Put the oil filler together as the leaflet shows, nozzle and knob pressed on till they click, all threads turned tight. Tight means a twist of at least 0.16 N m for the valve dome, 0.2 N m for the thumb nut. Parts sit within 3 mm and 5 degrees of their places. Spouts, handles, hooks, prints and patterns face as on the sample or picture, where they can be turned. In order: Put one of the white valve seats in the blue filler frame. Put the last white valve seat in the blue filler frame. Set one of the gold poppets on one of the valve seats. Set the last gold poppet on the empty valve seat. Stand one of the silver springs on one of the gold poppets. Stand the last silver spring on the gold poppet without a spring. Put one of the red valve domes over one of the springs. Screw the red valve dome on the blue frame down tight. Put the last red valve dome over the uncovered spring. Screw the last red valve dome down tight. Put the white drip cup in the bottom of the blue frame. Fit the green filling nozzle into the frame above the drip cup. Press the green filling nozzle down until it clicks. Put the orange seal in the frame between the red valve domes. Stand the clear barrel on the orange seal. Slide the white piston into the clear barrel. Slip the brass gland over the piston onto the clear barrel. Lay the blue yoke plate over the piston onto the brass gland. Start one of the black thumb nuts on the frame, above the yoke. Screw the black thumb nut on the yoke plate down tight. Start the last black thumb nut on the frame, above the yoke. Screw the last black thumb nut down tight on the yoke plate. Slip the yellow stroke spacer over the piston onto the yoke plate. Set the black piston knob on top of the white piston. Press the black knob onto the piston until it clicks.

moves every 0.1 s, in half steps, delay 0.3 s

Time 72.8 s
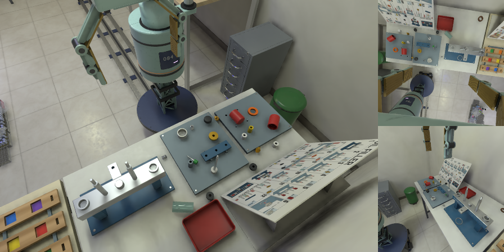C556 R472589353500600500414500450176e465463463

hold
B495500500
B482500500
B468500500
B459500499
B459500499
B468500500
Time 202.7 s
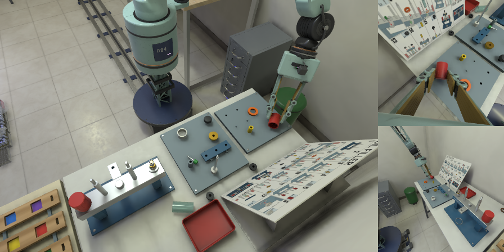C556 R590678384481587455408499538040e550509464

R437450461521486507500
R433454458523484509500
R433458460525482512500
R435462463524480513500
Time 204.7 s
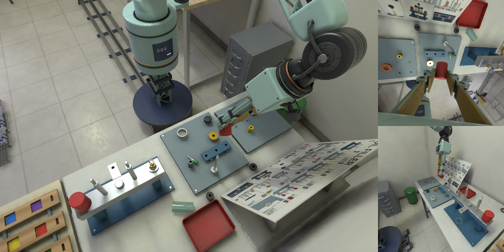C556 R528640348454587519420469448040e515517425

R440480465526478518500
R438480463524478517500
R437480461524478515500
R435480461526478516500
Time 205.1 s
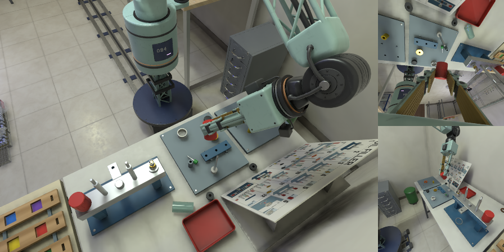C556 R516635340443577527433475430040e514529416

R433480460524478517500
R429482458524478517500
R425484455522478515500
R428486454520480515500
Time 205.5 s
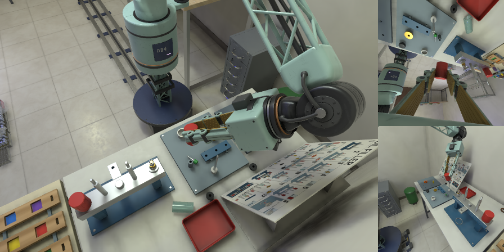C556 R501630332432567532446485417040e512539408

R431490456516482514500
R439498461512484512500
R446506466511486510500
R459516474507490507500
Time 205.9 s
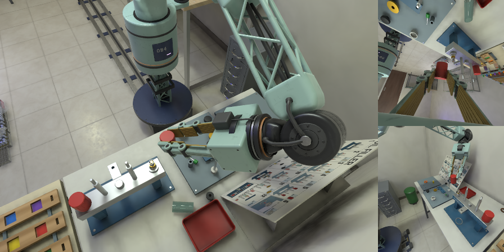C556 R486627322424556532458496409040e507549401

R478526485503492506500
R491528493
R501522496
R500512498
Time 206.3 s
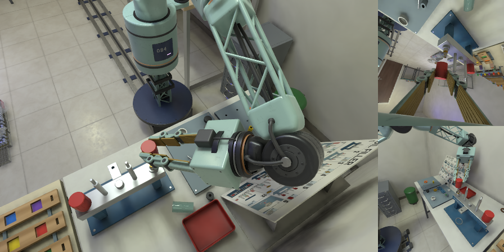C556 R476630317420551531464500407040e505555397

hold
R500500500
hold
hold
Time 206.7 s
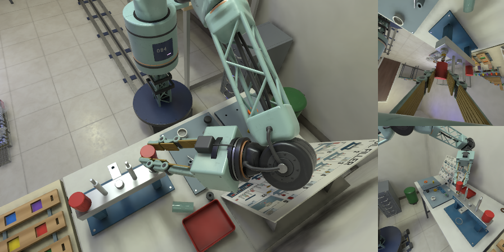C556 R476633317418550529466500406040e505556397

hold
R500502498502500500500
R503506496
R503510496502500502500
R500512500
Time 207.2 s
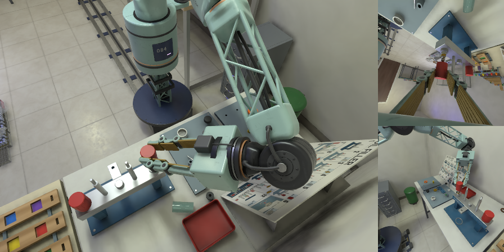C556 R476633317419550529466500406040e505556397

R500512500
R500510500
R500510500
R500512500
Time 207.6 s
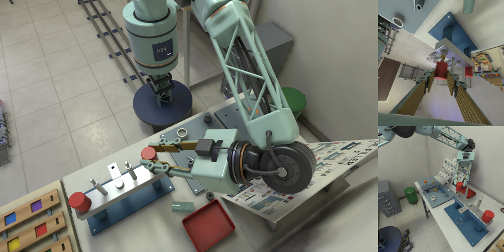C556 R477635316418549530466500406040e506559396

R500512500
R500510500
R500510500
R500510500
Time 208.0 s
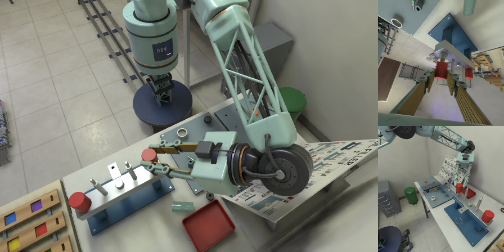C556 R477638316418549530466500406040e506560396

R500512500
R500512500
R500512500
R500510500
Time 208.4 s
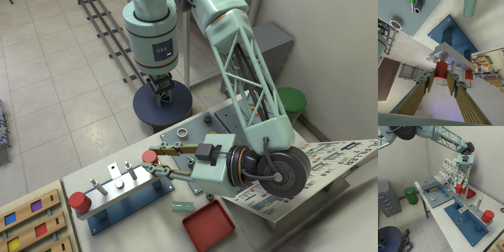C556 R477641316418549530466500406040e506561395

R500510500
R500512500
R500512500
R500510500
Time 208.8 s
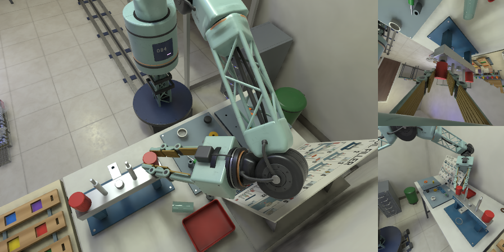C556 R477643316418549530466500406040e506562395

R500510500
R500512500
R500510500
hold
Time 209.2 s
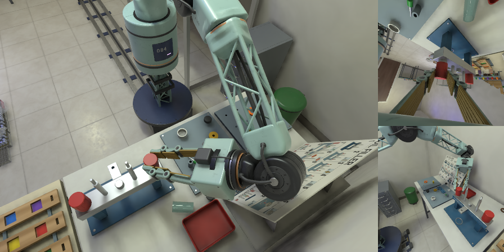C556 R477646316418549530466500406040e506564395

hold
R500500500
hold
hold
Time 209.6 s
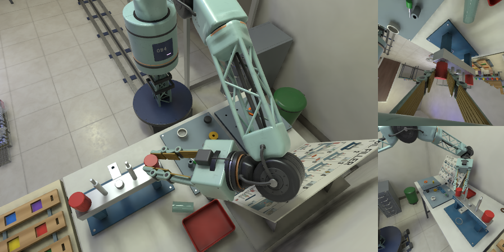C556 R477647316418549530466500406040e507565394

hold
R500500500500500500510
R500500500500500500507
hold
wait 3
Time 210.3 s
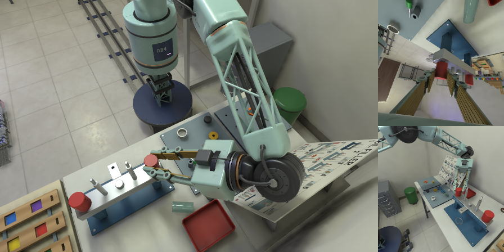C556 R477647316418549530466500406044e507565394

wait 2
R500502500498500498500
R500504502497500494500
R500500502496500487500
R500498500494500483500
R498496500491500477500
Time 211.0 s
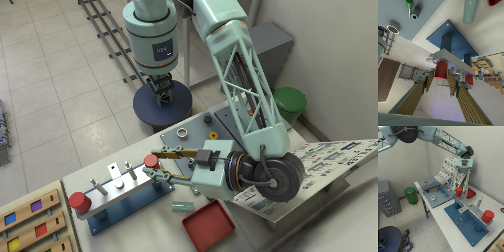C556 R477647316419550530466500406047e506563395

R498494500490500470500
R498490500489500466500
R498492500487502462500
R498492502485502460500
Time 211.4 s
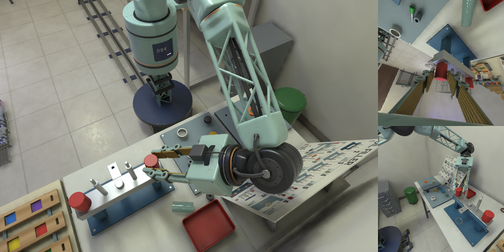C556 R477647316424559527466500406047e503554397

R496492501485500460500
R496490501485500462500
R494492501485500462500
R494492501487500460500
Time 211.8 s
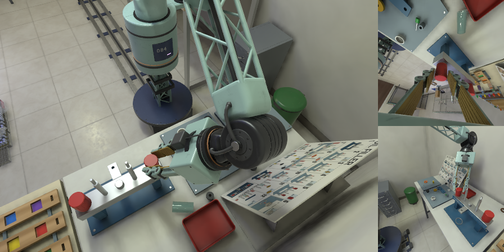C556 R476645316444580520466500406047e490531405

R494492501487502460500
R494496501487502462500
R494496503489500466500
R494496501490500470500
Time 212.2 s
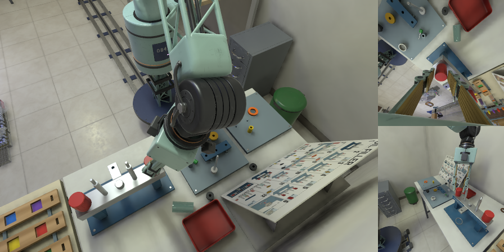C556 R475644317467594511466500406047e478515413

R496498499491500475500
R496498501493500479500
R496500501496500485500
R496500501497500490500
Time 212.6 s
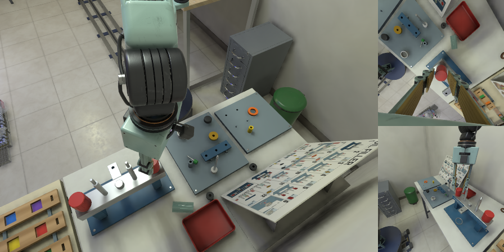C556 R474643317487599504466500406047e470507418

R500500500499500494500
R500498500499500496500
hold
hold
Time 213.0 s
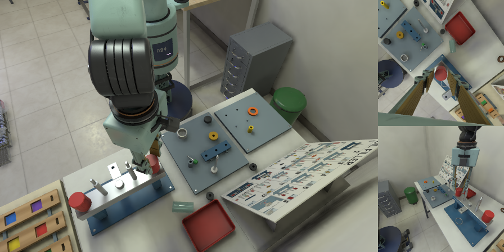C556 R473643318499600500466500406047e463503421

hold
R500500500500500500487
hold
hold
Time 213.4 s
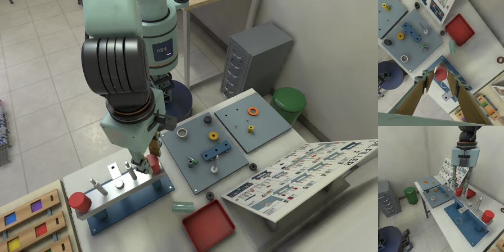C556 R473643317500600500466500406047e463503421

hold
R500500500500506500500
R500500500500536500492
R500500500500566500500
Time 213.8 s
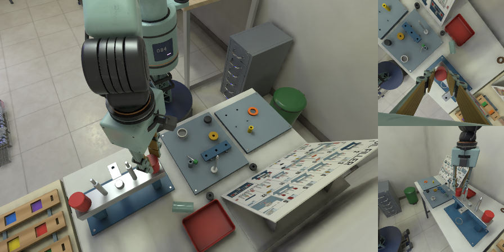C556 R473643317500600500466500406040e463503421

R500500500500578500500
R500500500500580500500
R500500500500580500500
R500500502500580500500
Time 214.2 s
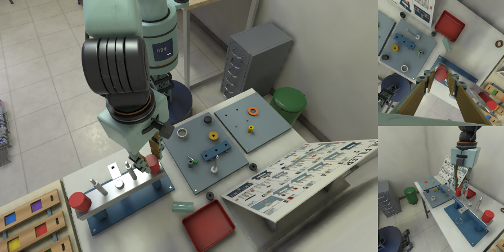C556 R473643317500600500431500428040e463503421

R500500502500580500500
R500500502502580500500
R500500500502580500500
R500500502500580500500
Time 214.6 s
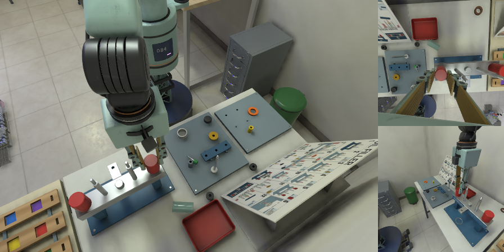C556 R473643317500600499402500482040e463503421

R502500502500580500500
R502500502500580500500
R502500500500580498500
R500500500500580498500
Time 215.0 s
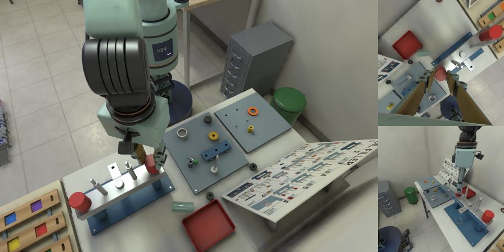C556 R473643317500600500410500543040e463503421

R502500500500580500500
R502500500500580500500
R502500500500580498500
R502500500500580498500
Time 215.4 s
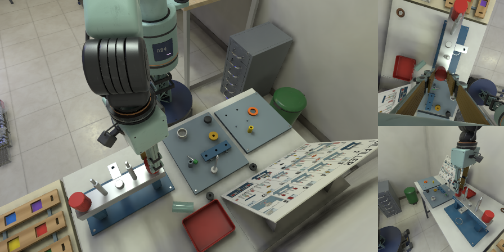C556 R473643317499600500452500588040e463503421

R502500500500580500500
R502500500500580500500
R502500500500580498500
R502500500500580498500
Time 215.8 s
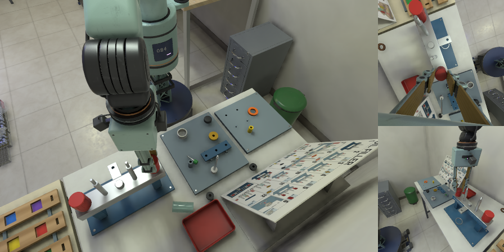C556 R473643317500600500504500600040e463503421

R502500500500580500500
R502500500500580500500
R502500500500580500500
R502500500498574500500
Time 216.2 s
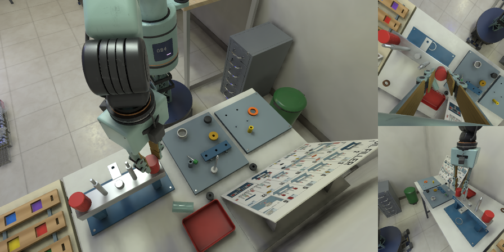C556 R473643318500600500567500574040e463503421

R502500500498546500500
R502500500500516500500
hold
hold
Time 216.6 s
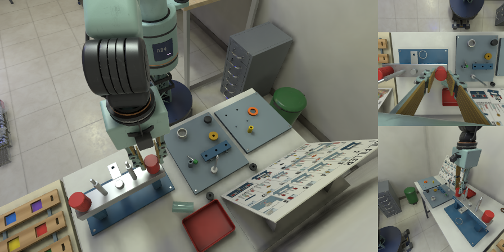C556 R473643318500600500595500532040e463503421

R500500500500498500510
R500500500500498500507
hold
hold
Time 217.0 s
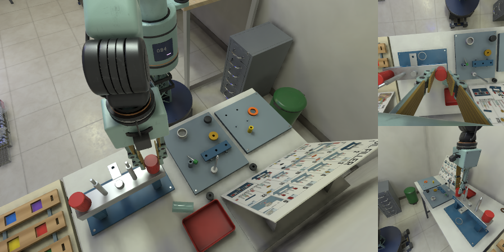C556 R473643318500600500595500531041e463503421

R500500500500494500500
R500500500500466500500
R500500500500436500500
R500500500500420500500
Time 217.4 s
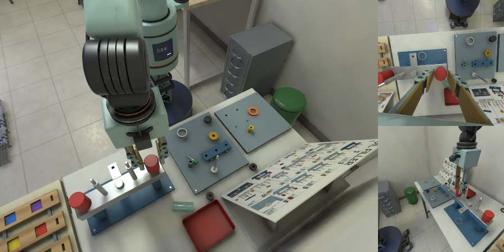C556 R473643318500600500595500532047e463503421

R500500500500418500500
R500500500500420500500
R500500500500420500500
R500500500500420500500
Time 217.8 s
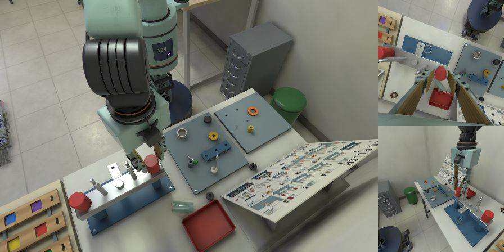C556 R473643318500600500563500578047e463503421

R500500500500420500500
R500500500500420500500
R500500500500420500500
R500500500500420500500
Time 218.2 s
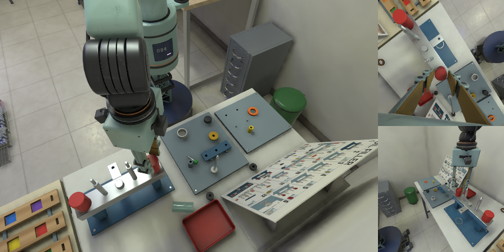C556 R473643318500600500514500599047e463503421

R500500500500420500500
R500500500500420500500
R500500500500420500500
R500500500500420500500
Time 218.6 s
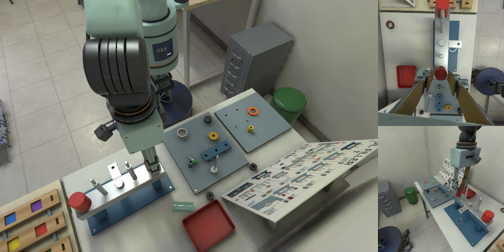C556 R473643318500600500453500588047e463503421

R500500500500420500500
R500500500500420500500
R500500500500420500500
R500500500500420500500
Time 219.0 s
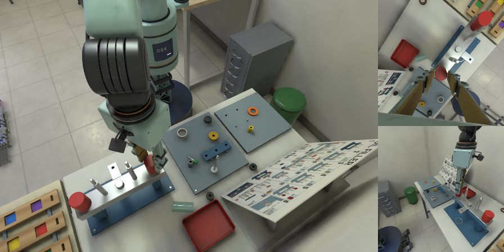C556 R473643318500600500407500537047e463503421

R500500500500420500500
R500500500500420500500
R500500500500420502500
R500500500500420502500
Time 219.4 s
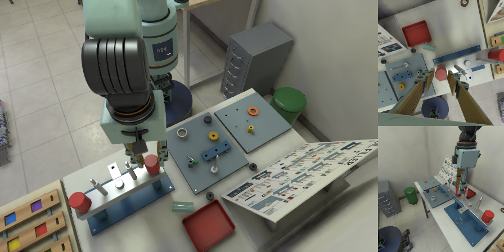C556 R473643318500600500403500476047e463503421

R500500500500420500500
R500500500500420500500
R500500500500420500500
R500500500500420500500
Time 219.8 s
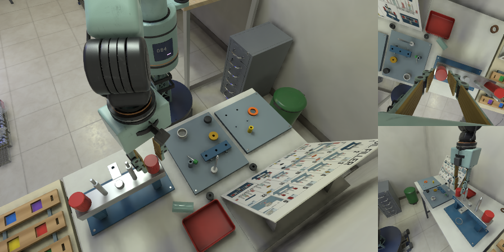C556 R473643318500600500436500424047e463503421

R498500500500420500500
R500500500500420500500
R500500500500420500500
R500500500500420500500
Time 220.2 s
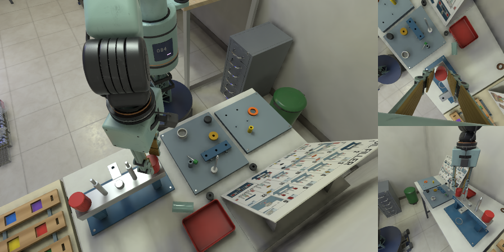C556 R473643318500600500492500400047e463503421

R500500500500420500500
R500500500500420500500
R500500500500420500500
R500500500500420500500
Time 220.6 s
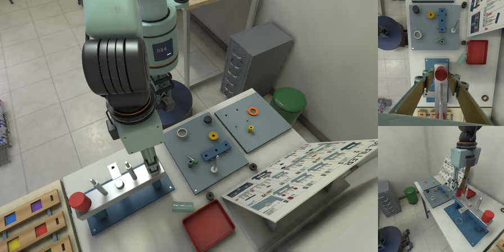C556 R473643318500600500552500414047e463503421

R500500500500420500500
R500500498500420500500
R500500500500438500500
R500500500500472500500
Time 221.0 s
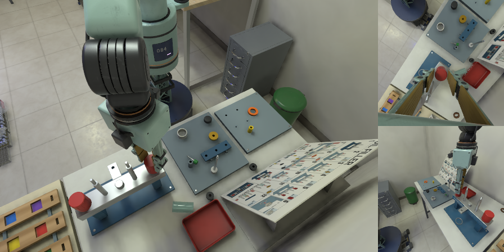C556 R473643318500600500592500461047e463503421

R500500500500494500500
hold
hold
R500498500500502500487
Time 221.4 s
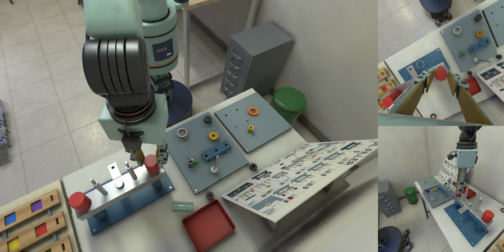C556 R473643317500600500599500489047e463503421

hold
R500500500
hold
hold
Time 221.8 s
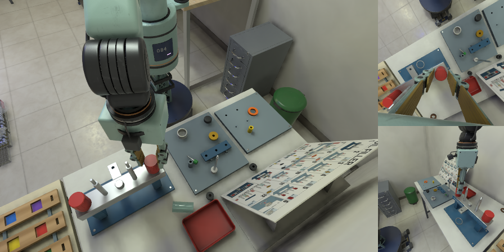C556 R473643317500600500599500488040e463503421

R500500500500500500492
R500502500500518500500
R500502500500552500500
R500502500500574500500
R500502500500580500500
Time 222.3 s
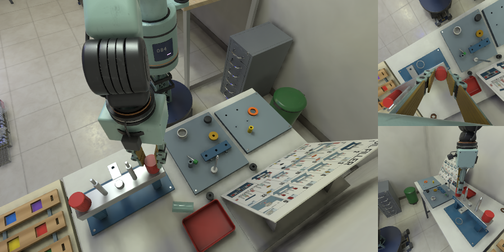C556 R473643317500600500599500486040e463503421

R500502500500580500500
R500502500500580500500
R500502500500580500500
R500502500500580500500
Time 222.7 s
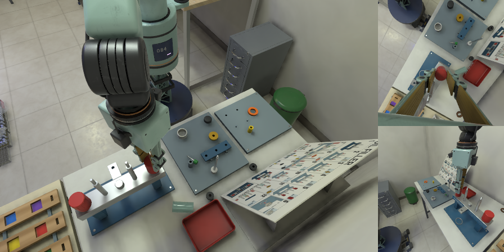C556 R473643317500600500577500436040e463503421

R500502500500580500500
R500502500500580500500
R500500500500582500500
R500500500500580500500
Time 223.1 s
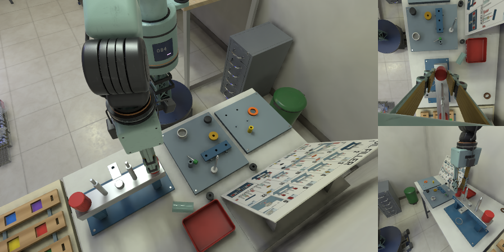C556 R473643317500600500518500402040e463503421

R500500500500580500500
R500500500500580500500
R500500500500580500500
R500500500500580500500
